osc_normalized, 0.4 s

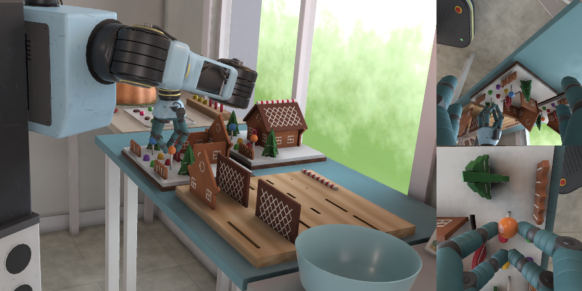R 471 -6 903, 1 -1 -100, -87 50 -1, 16, tips 19 -17 130, 19 15 131, -19 4 131, -19 -7 131. L 468 328 1044, 10 -43 -90, 98 22 1, 112, tips 19 66 131, 19 -66 131, -19 -66 131, -19 66 131. Base. Camera -704 -878 1352, 82 50 -29, 53 -84 6

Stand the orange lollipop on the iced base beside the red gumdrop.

[-0.002, -0.003, -0.049, 0.000, 0.000, 0.000, 0.97, 0.000, 0.000, 0.000, 0.000, 0.000, 0.000, 0.000, 0.000, 0.000, 0.000, 0.000, 0.000, 0.000, 0.000, 0.000, 0.000, 0.000, 0.000, -1.00, 0.000, 0.000, 0.000, 0.000, 0.000, 0.000, 0.000, 0.000, 0.000, 0.000, 0.000, 0.000, 0.000, 0.000, 0.000]
